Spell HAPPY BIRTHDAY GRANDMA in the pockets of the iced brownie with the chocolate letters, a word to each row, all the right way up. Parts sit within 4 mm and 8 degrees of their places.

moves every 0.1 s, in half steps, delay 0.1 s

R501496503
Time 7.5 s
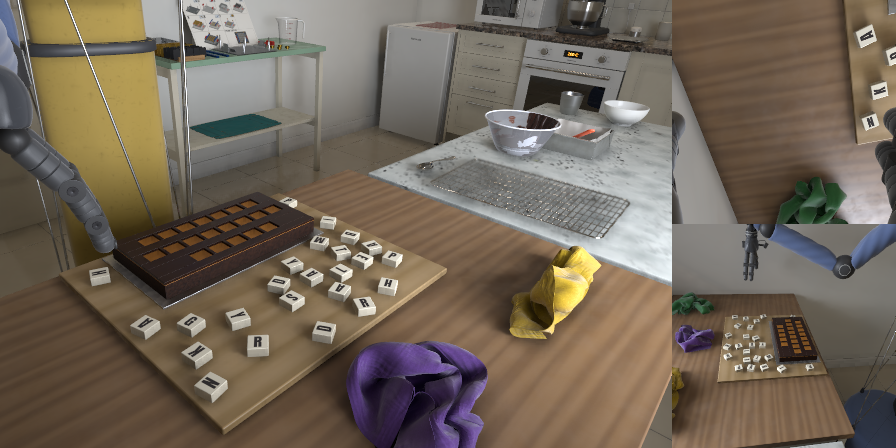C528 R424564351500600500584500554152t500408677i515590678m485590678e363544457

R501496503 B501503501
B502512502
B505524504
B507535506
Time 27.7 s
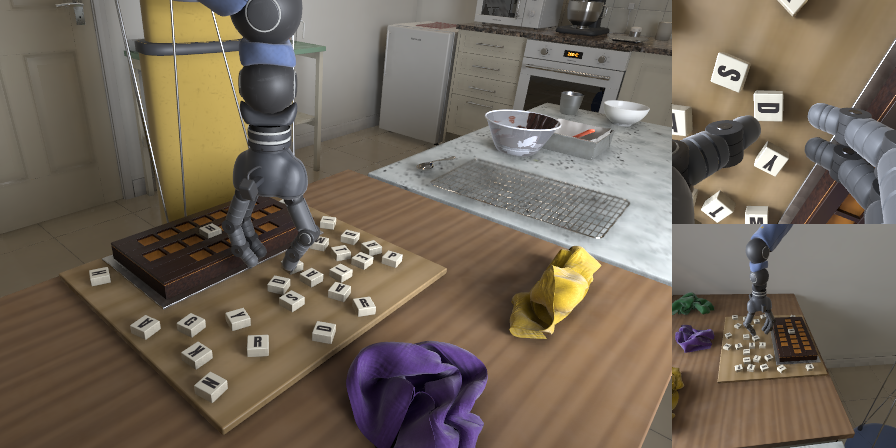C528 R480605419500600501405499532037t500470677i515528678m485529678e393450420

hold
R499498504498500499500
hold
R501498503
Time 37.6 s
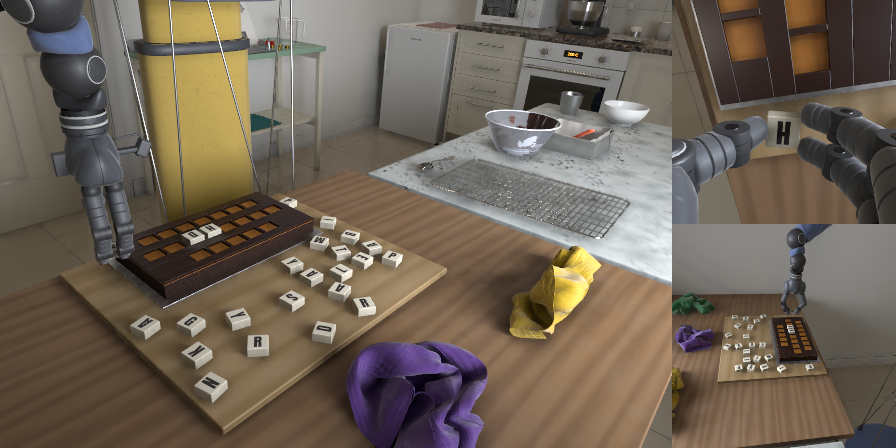C528 R420598422501600500570499428024t500476676i515522678m485522678e327463434

R628496575499386502500e617518459
R627498577499386502500e620520464
R628498575499386502500e627520468
R626500574499388502500e630518473
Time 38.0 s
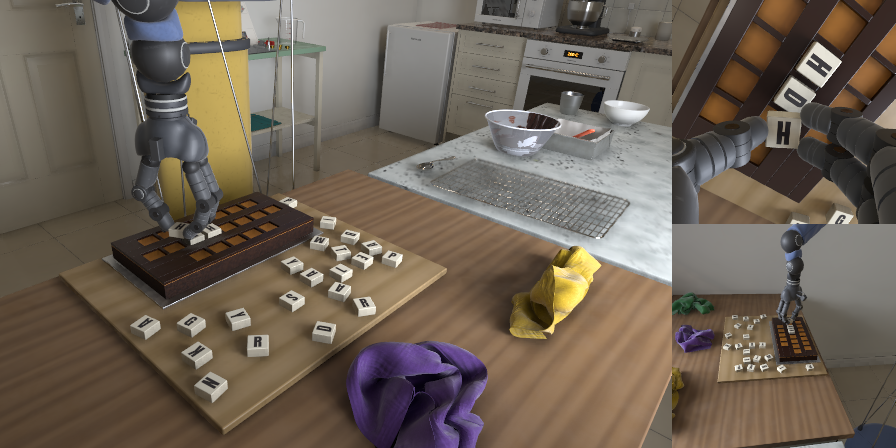C528 R443598436500600500600500492024t500476676i515522678m485522678e346466427

R618504572500394500500e630510479
R606506564500404500500
R572504545500434500500
R540502527500464500500
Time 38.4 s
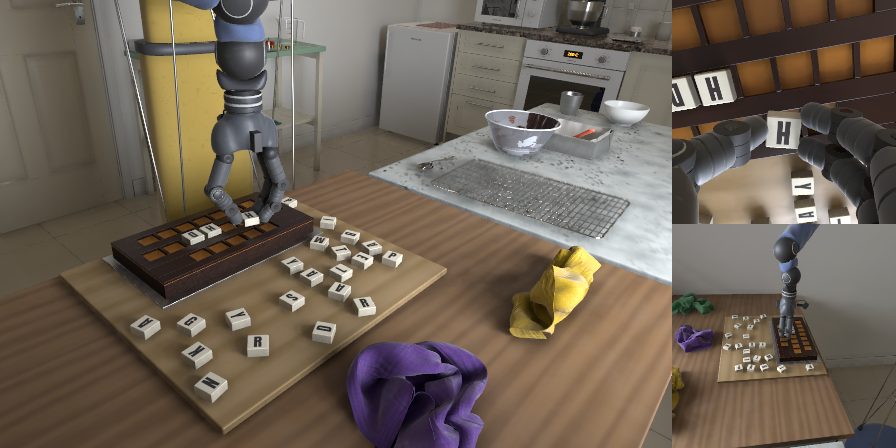C528 R468599450500600500577500564024t500476676i515522678m485522678e373468423

R514498510500486500500
hold
R499496502501500498500
R499498502
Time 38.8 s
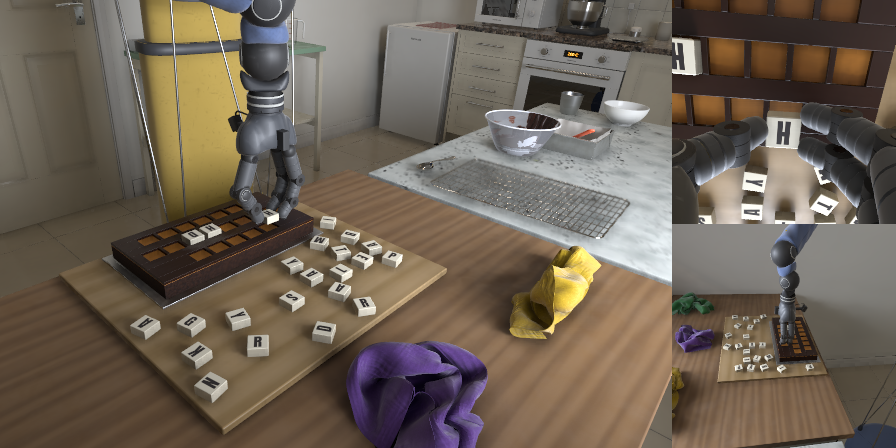C528 R473600453500600500565500576024t500476676i515522678m485522678e380469423

hold
hold
R500498506
R498500508
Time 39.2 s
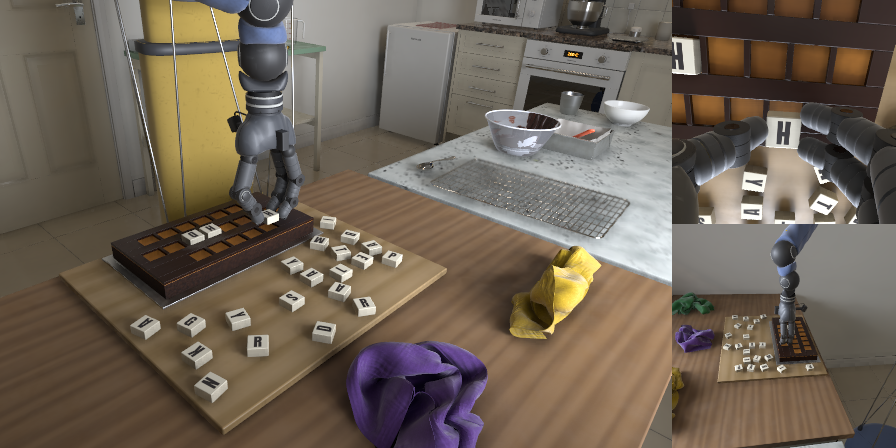C528 R473600453501600500565499576024t500476676i515522678m485522678e379469423

R498506508
R499510504
R499512504
R499510502
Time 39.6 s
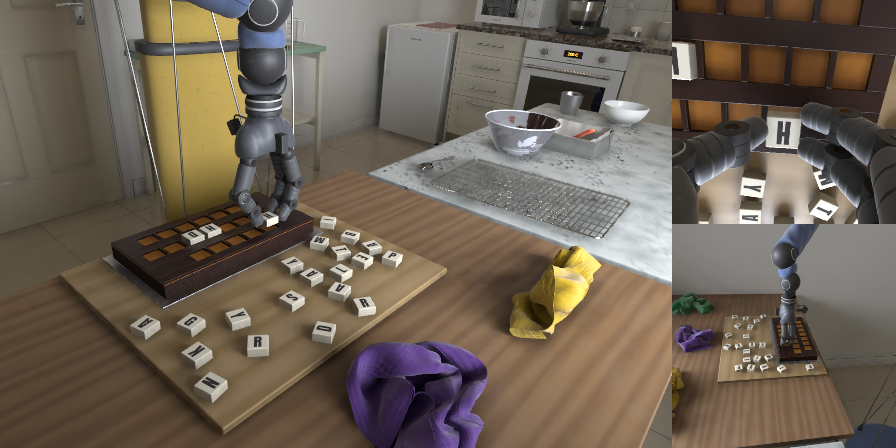C528 R473602454501600500565499576024t500476676i515522678m485522678e379470423

R501506503
R501500503497500501500t500504499i500497499m500497499
Rt500501500i500499500m500499500
Rt500499500i500501500m500501500
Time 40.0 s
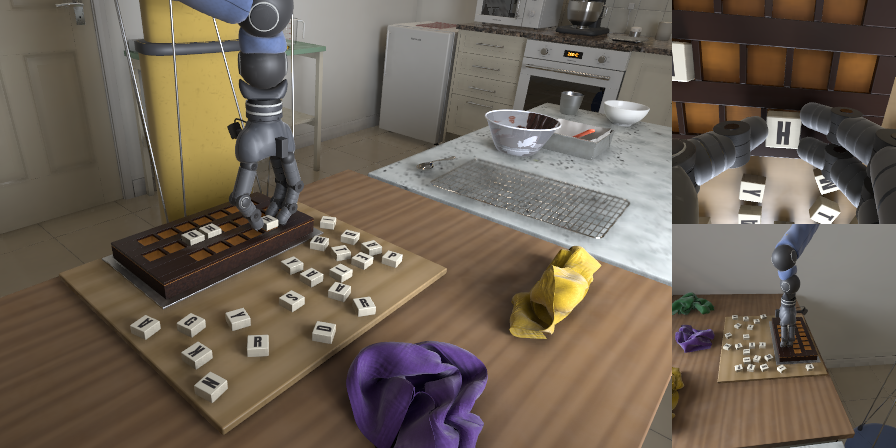C528 R473603454500600500565500576024t500476676i515522678m485522678e380471423

Rt500498500i500503500m500502500
Rt500498500m500503500
hold
hold
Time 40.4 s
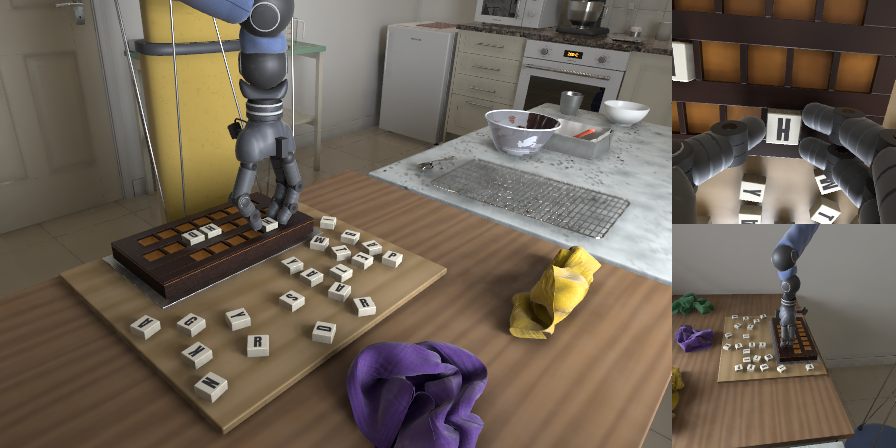C528 R473603454500600500565500576029t500473677i515524678m485524678e380471423

Ri500502500
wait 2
R514486502500504500500t500501500
R534476500500506500500t500499500m500501500
R572478497500514500500i500502500m500502500
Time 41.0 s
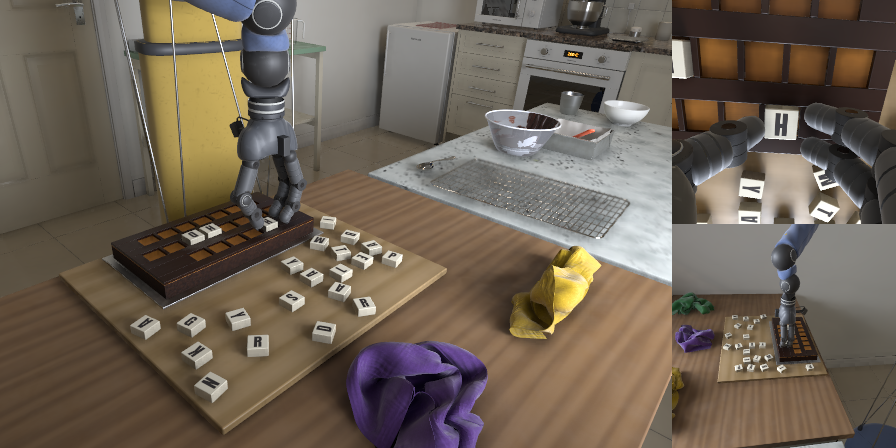C528 R476601453500600500567500574030t500473677i515526678m485525678e382470423

R608488496500522500500e595506504
R635504496500526500500i500501500e620516512
R642518494500528500500e625528522
R636526494498528499500e621532529
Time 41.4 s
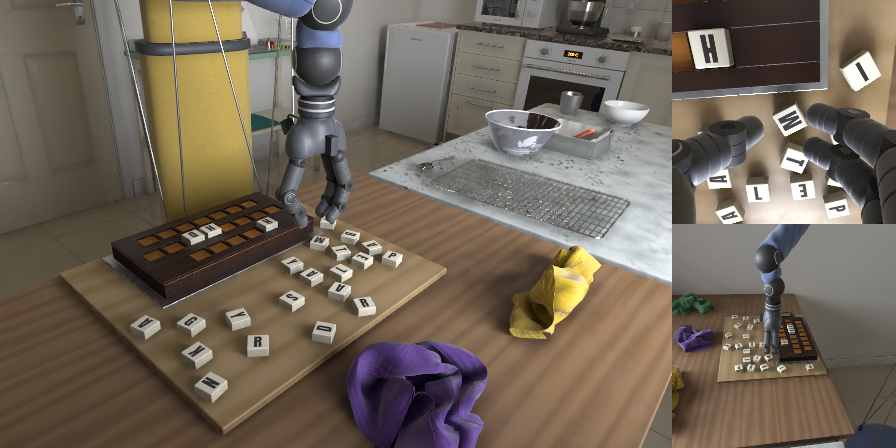C528 R498601452500600500577500563033t500472677i515527678m485527678e399472424

R621524493499524497500
R583516496499516497500
R544506499499510497500
R516500501
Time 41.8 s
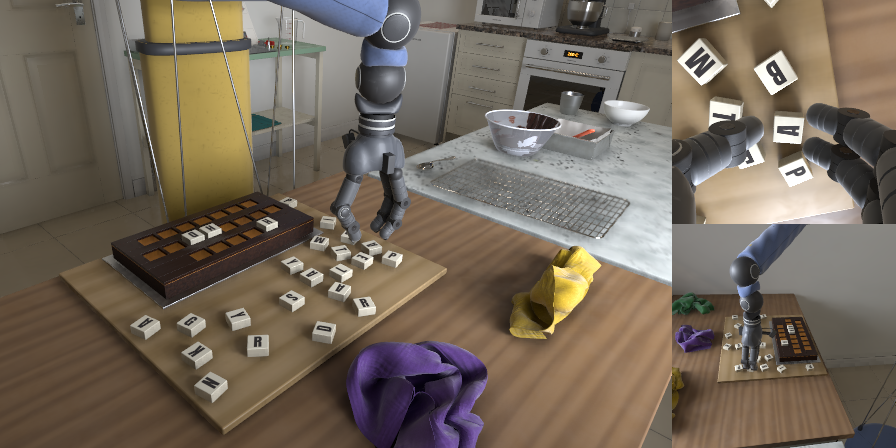C528 R519606450500600500586500551033t500472677i515527678m485527678e421478430

hold
R499498502
hold
R502498501500502500500t500499500
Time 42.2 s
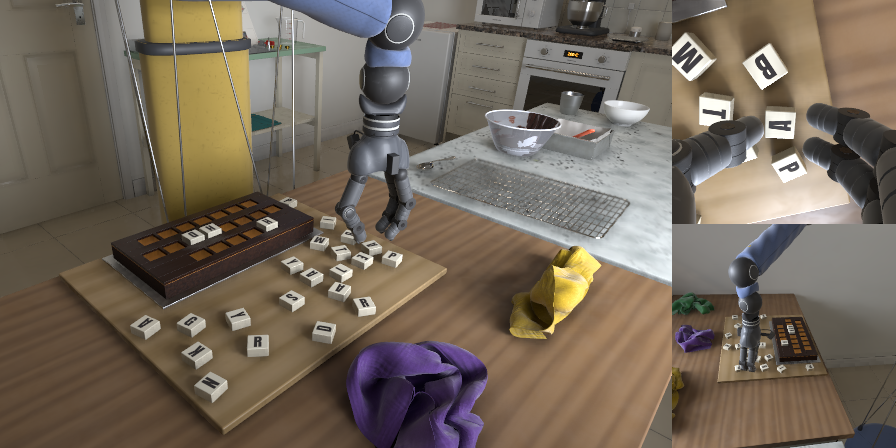C528 R521606451501600500587499550033t500472677i515527678m485527678e423478431

R504500499500514500500
R507504498500526500500
R504510499500522500500
R502516501
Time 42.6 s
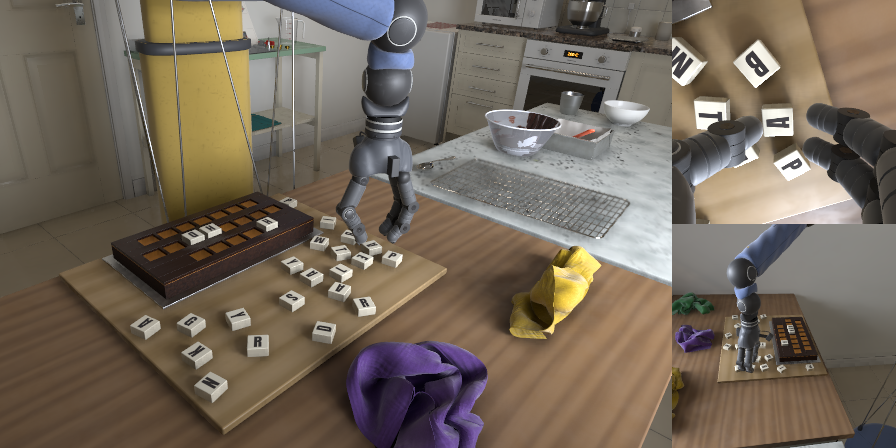C528 R522607450501600500592499539034t500471677i515527678m485527678e423480431

R501518503
R501516503
R499510502
R499506502t500504500i500496500m500495500
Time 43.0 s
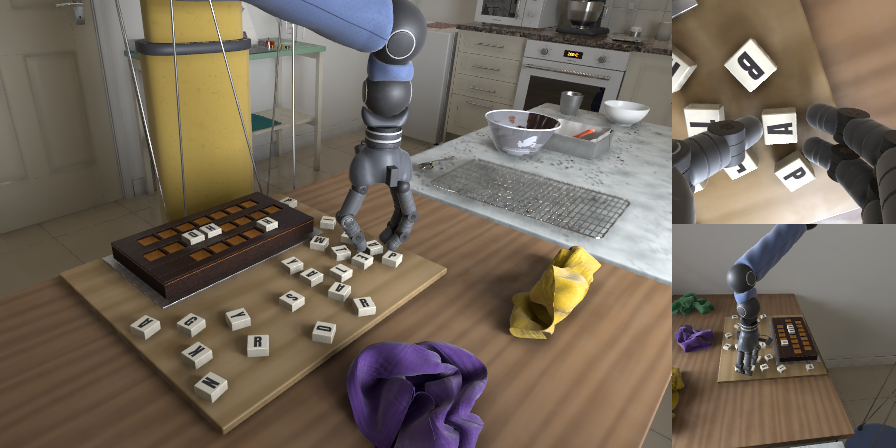C528 R522611450501600500593499537034t500471677i515527678m485527678e423482432

Rt500505500i500495500
R501496504t500505500m500494500
Rt500505500i500495500m500494500
Rt500501500i500495500m500499500
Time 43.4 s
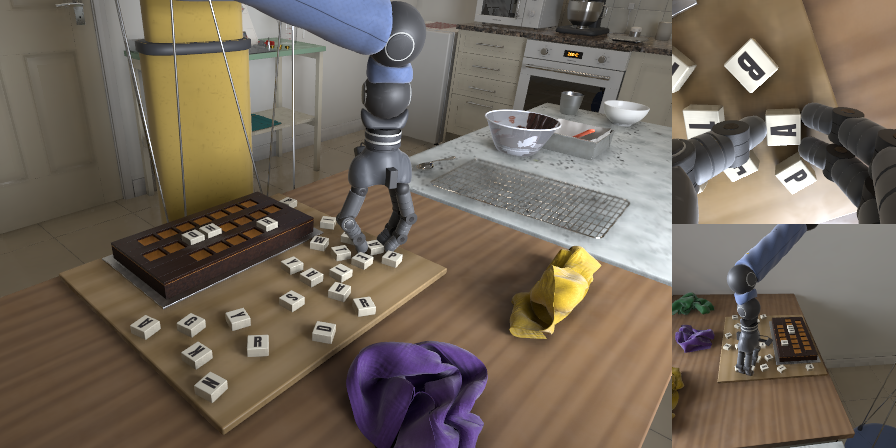C528 R522612450501600500593499538026t500475677i515523678m485523679e423483432

Ri500495500
Rt500504499i500499500m500496499
R499498502t500508498i500498499m500494498
hold
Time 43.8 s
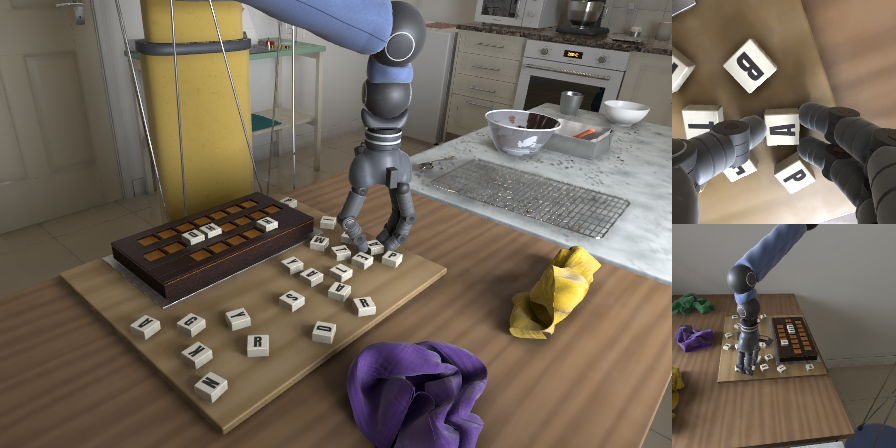C528 R522612450501600500593499538025t500475677i515521679m485522679e423483432

R497494501499496502500i500497498m500494498
R485472502497484501500
R466446502498464499500i500496499e470456476
R433430500500432500500e444432464
